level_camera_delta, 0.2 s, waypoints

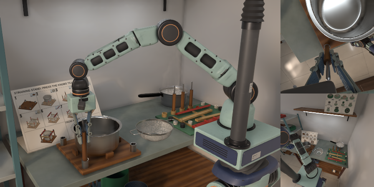R -220 546 1077, 1 100 0, 89 -1 45, 18. Base. Camera 1551, 0 32 95, 100 -1 0

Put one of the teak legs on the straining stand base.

R500506500500500500482
